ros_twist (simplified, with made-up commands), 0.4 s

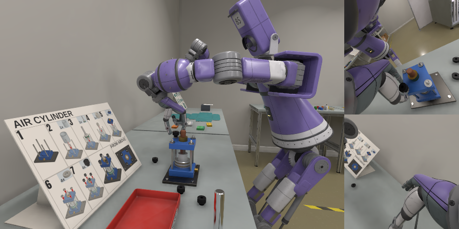R 496 -81 338, 0 0 -100, 100 0 0, 96, tips 15 -12 123, 21 106 124, 4 106 125, -13 107 122. L 508 245 161, 0 -1 -100, 99 10 0, 16, tips 14 -25 124, 15 -69 125, 6 -44 74, -10 -41 66. Base. Camera 505 1025 350, 2 -99 -16, -100 -2 0

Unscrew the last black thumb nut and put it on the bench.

right_twist: {linear: {x: 0.000, y: 0.000, z: 0.000}, angular: {x: 0.00, y: 0.00, z: 0.00}}
right_gripper: {position: 0.096}
right_thumb: {thumb_x: 0.000, thumb_y: 0.000, thumb_z: 0.000}
right_index: {index_x: 0.000, index_y: 0.000, index_z: 0.000}
right_middle: {middle_x: 0.000, middle_y: 0.000, middle_z: 0.000}
right_ring: {ring_x: 0.000, ring_y: 0.000, ring_z: 0.000}
left_twist: {linear: {x: 0.002, y: 0.000, z: -0.001}, angular: {x: 0.01, y: 0.00, z: -0.01}}
left_gripper: {position: 0.012}
left_thumb: {thumb_x: 0.002, thumb_y: -0.009, thumb_z: 0.000}
left_index: {index_x: 0.000, index_y: 0.008, index_z: 0.000}
left_middle: {middle_x: 0.000, middle_y: 0.000, middle_z: 0.000}
left_ring: {ring_x: 0.000, ring_y: 0.000, ring_z: 0.000}
cmd_vel: {linear: {x: 0.000, y: 0.000}, angular: {z: 0.000}}
